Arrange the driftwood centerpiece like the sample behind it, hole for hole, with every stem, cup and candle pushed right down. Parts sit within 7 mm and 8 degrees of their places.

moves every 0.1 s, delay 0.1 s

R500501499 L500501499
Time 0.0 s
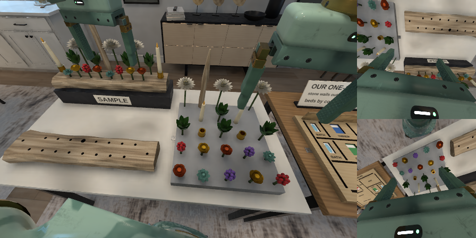C550 R543541289500600500403500524110e608505265 L460542333501600500403500525110e397507301 E515550

R500498499 L500498499e501492497
R500491499e498481492 L500491498e501481493
R499482498e497470487 L500481498e502471491
R499475497501500500500e496465486 L499474498501500500500e503466490
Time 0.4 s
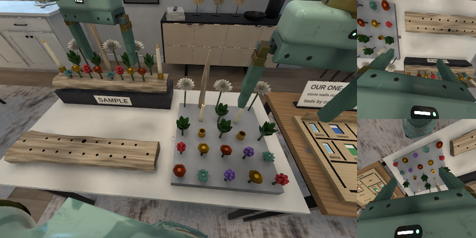C550 R543540290500600500403500524110e608502264 L460541334500600500403500525110e398504299 E515550

R500475498e497468489 L500475499e503467491
R500476500e497470490 L500477500e503469492
R500480501e497473492 L500480500e503472494
R500483501e497475494 L500483500e503474495
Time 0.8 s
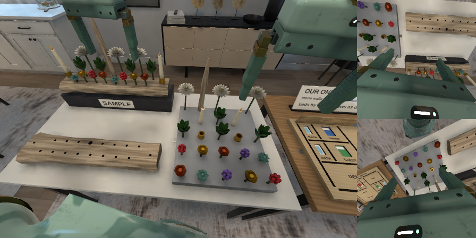C550 R544539293500600501403500524110e608500263 L461540337500600501403500525110e400501300 E515550

R500489500e499479495 L500490500e502478497
R500497500e499488497 L500497501499500500500e502487498
hold
hold
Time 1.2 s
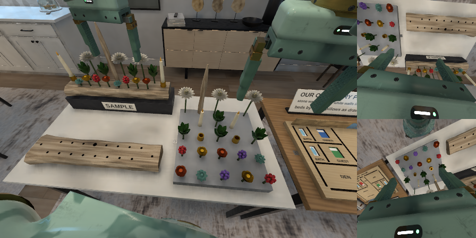C550 R544542294500600500403500524110e608500264 L461543339500600500403500525110e401501301 E515550

R500500500500500500500
R500500499
L500500498
R499501499500500501500
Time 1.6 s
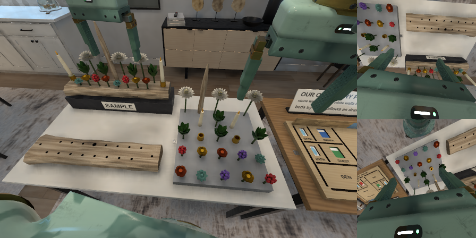C550 R544541294500600500403500524110e608500264 L461542339500600500403500525110e401501300 E515550

R497502499499500503500
R494503498498500505500e502500499
R490504496497501507500e503500498
R487504494496501510500e504502498
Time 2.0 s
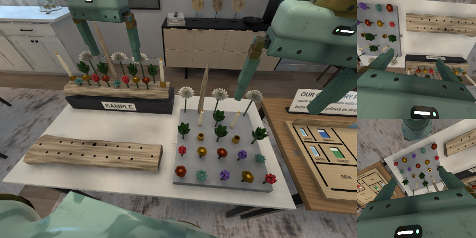C550 R542542294494600498403494525110e609501264 L461543339500600500403500525110e401501300 E515550

R484505494496502513500e506506498
R480503493495503516500e507508498
R477501492493504518500e508509498
R473498491491506521500e508508497
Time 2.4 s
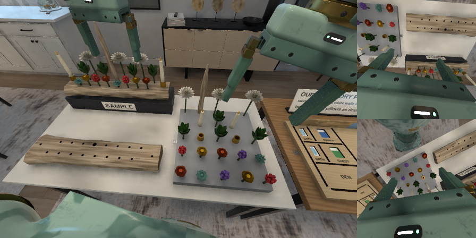C550 R532543291469595490409473531110e611504263 L461542339500600500403500525110e401501300 E515550

R470494491489509524500e510510496
R469488491487511526500e511513496
R469482493485513528500e511516497
R469475497482516530500e512516495
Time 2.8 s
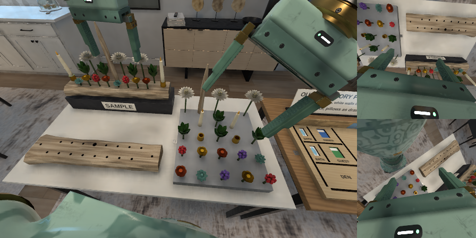C550 R521539288439577483426453549110e616510262 L461542339500600500403500525110e401501300 E515550

R471468503479519531500e512515494
R476463510476522532500e511516494
R483459519473525533500e513518492
R492458528469527533500e514518490
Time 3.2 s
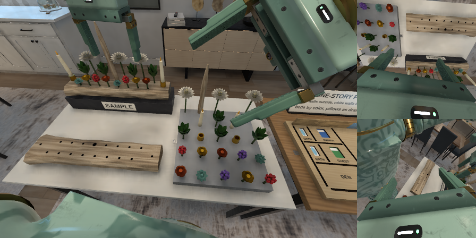C550 R510522293405531491476454586110e621516259 L461542339500600500403500525110e401501300 E515550

R503460539466529532500e513519490
R514466549463531532500e513520489
R526477557460532531500e512519488
R537491562458533530500e511517487 Le501497499
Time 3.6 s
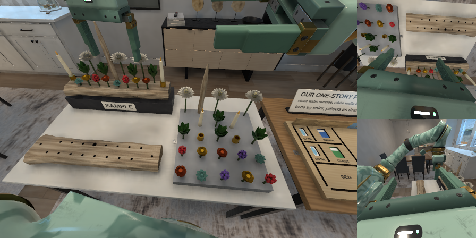C550 R516510311403496523523498597110e626524255 L461542339500600500403500525110e401501300 E515550

R547507563456533528500
R554525560454534526500
R560541553453534524500
R562557541453533522500e509513484
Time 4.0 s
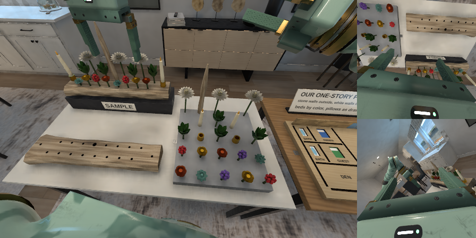C550 R537518335429494570550565557110e630531249 L461542339500600500403500525110e401501300 E515550

R562570528454533519500e508514485
R560580513454532516500e508513484
R556584497455530513500e506509485
R550584481456528510500e505508486
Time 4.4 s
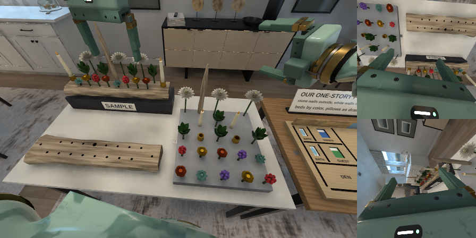C550 R562549341463533587539590483110e633537243 L461543339500600500403500525110e401501300 E515550

R544581468458526507500e505508486
R538574458460523505500e505506485
R533566451462520503500e503505488
R528557446464518501500e503505489
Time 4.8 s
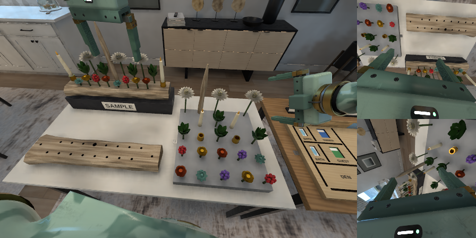C550 R579582322486578561514562423110e635540236 L461542339500600500403500525110e401501300 E515550

R524548444467515499500e502504490
R520539446470513499500e502503490
R516531449474510498500e501502492
R513524453477508498500e502503491
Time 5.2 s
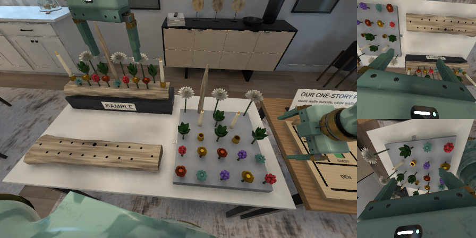C550 R587596300495596527499527404110e636543231 L461542339500600500403500525110e401501300 E515550

R511518458480506498500e501502493
R509513464483504498500e501500494
R507510471486503498500e500500497
R505507477489502498500e500501498
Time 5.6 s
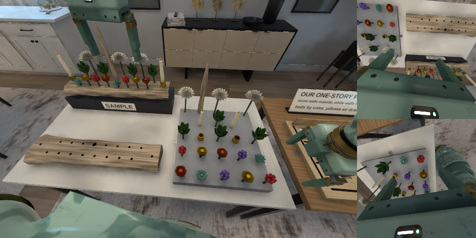C550 R590600288499600507494507400110e637544228 L461542339500600500403500525110e401501300 E515550

R504505484493502499500
R502503491496501499500
hold
hold
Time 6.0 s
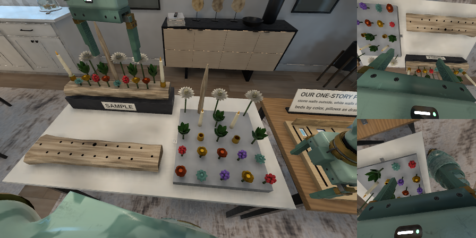C550 R591601283500600500492500400110e637544227 L461542339500600500403500525110e401501300 E515550

R500501500
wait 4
R500502500
hold
hold
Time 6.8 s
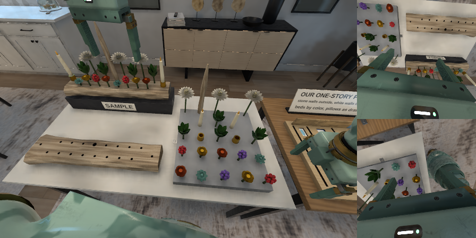C550 R591602283500600500492500400110e637544228 L461542339500600500403500525110e401501300 E515550

hold
R500507501 L495505498
R499516503500500500460 L489509496
R499529507499500500460 L479516493
R498539511499500499460 L470522491
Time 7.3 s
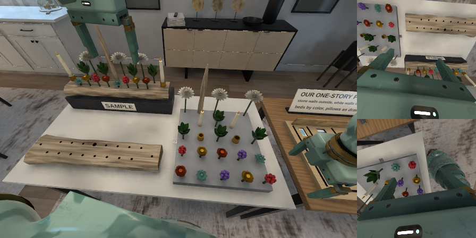C550 R591608285500600499492499400070e636547230 L457546337500600500403500525110e396504299 E515550

R498545512 L463528489
R498544511 L460530488
R499534507 L459530487500500500500
R500523503 L459530486
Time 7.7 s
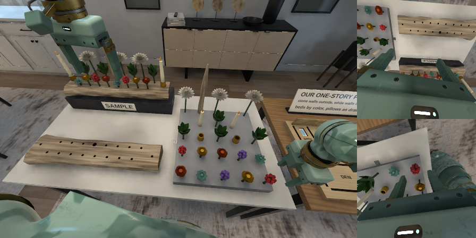C550 R591624289501600498493498400056e634555235 L441557333501600501403500525110e382516291 E515550

R500511501 L459530486
L459530487
R500501500 L462529488
L466526490
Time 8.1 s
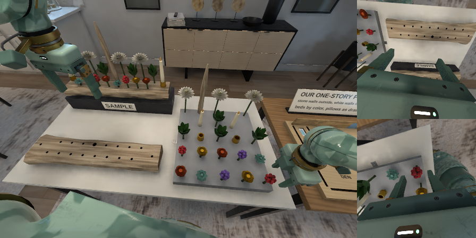C550 R591627289501600499493499400056e634556235 L426568328501600501403501525110e372530279 E515550

L475519492
L485512495
L493506498
L498503499
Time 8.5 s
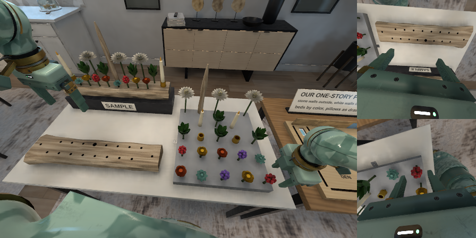C550 R591627289501600499493499400056e634556235 L417574325501600501403500525110e369537273 E515550

hold
L500501500
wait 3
L500502500
hold
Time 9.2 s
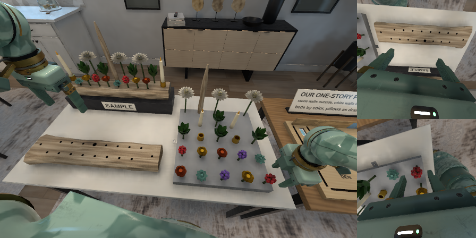C550 R591627289501600499493499400056e634556235 L416575325500600500403500525110e369537272 E515550

hold
hold
R497512500
R494523500
R495528500
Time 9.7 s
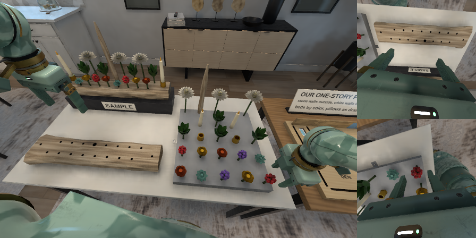C550 R590630289501600499493499400056e633558236 L416575325500600500403500525110e369537273 E515550

R497524501
R499517500
R499510499
R500505499
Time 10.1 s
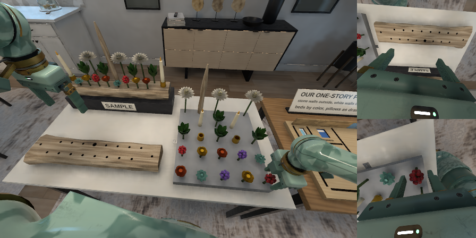C550 R589639289501600499493499400056e631562237 L416575325500600500403500525110e369537272 E515550

hold
hold
R500501500500500500470
hold
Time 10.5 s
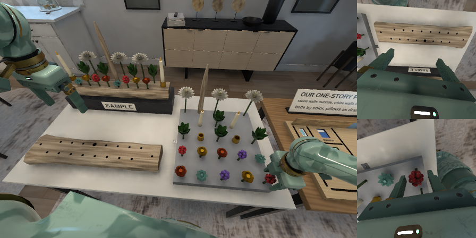C550 R589639289501600499493499400039e631562237 L416575325500600500403500525110e369537272 E515550

hold
hold
R500500500
R500494500
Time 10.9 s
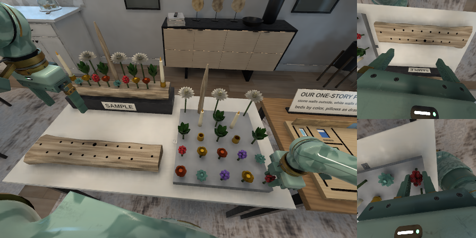C550 R589639289501600499493499400029e631562237 L416575325500600500403500525110e369537272 E515550

R500486500
R501477500500500500495
R500470499
R500461498
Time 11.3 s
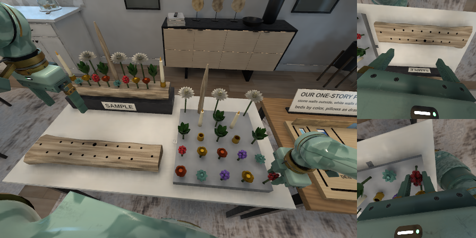C550 R589630289501600499493499400029e633558236 L416575325500600500403500525110e369537272 E515550

R500457497
R500460496499504500500
R499468495499510500500
R499476495500514500500
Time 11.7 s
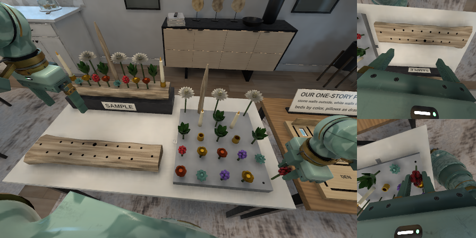C550 R589612288501600499484499401028e635550235 L416575325500600500403500525110e369537272 E515550

R500481496500517500500
R500484496500519500500
R499484495499519500500
R499484494499518500500
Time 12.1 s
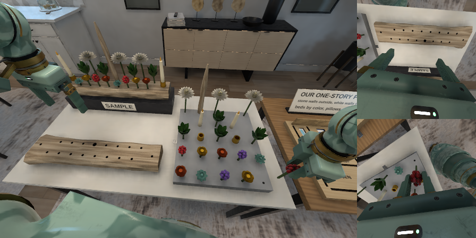C550 R588605286501600499461500408028e636546233 L416575325500600500403500525110e369537272 E515550

R500485495500516500500
R500489496500512500500
R500494497500508500500
R499498498
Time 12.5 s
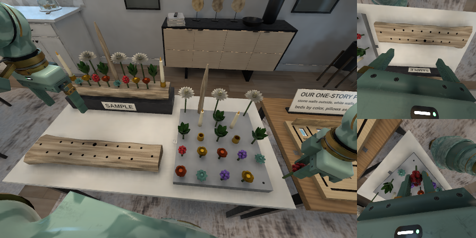C550 R588600285501600499445500416028e636543232 L416575325500600500403500525110e369537273 E515550

hold
R500501500
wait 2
B500503502
B500507504
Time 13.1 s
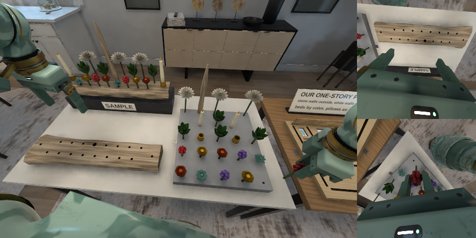C550 R588600285501600499444500417028e636543232 L416575325500600500403500525110e368537272 E515550

B499513508
B499518511
B499524515
B499528517
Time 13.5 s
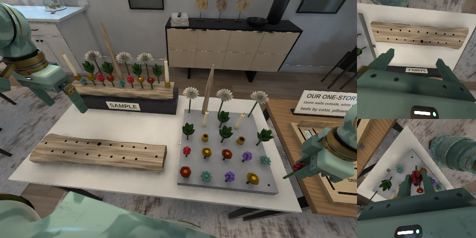C550 R588600285501600499444500417028e634543233 L416575325500600501403500524110e367537272 E515550

B498533520
B497537523
B497541526
B497545528
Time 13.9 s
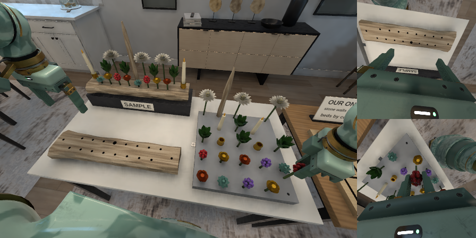C550 R588600285501600499444500417028e633543234 L416575325500600500403500524110e366537272 E515550

B497548529
B497551531
B496553532
B496555534
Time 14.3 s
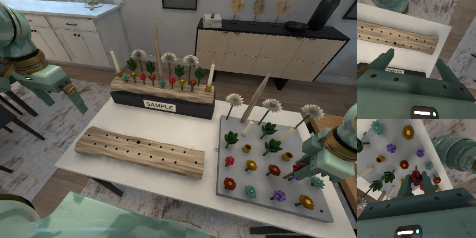C550 R588600285501600499444500417028e636543232 L416575325500600500403500524110e369537272 E515550

B496556534
B496557535
B496557535
B496557535
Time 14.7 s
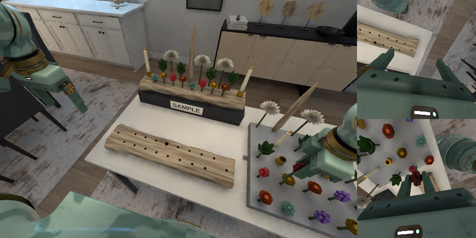C550 R588600285501600499444500417028e633543234 L416575325500600500403500525110e365537271 E515550

B496556534
B496555534
B496553533
B497550531
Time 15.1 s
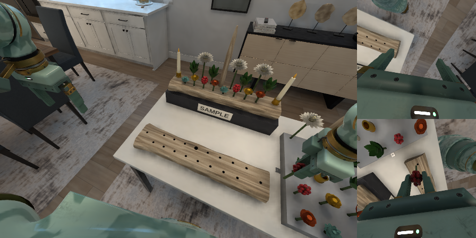C550 R588600285501600499444500417028e633543234 L416575325500600500403500525110e366537271 E515550

B497547529
B497544527
B497540525
B498536522
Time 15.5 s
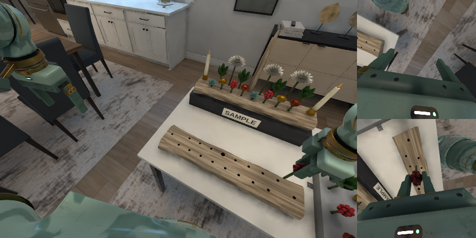C550 R588600285501600499444500417028e634543234 L417575325500600500403500525110e367537272 E515550

B498532519
B499527516
B499522514
B499517511
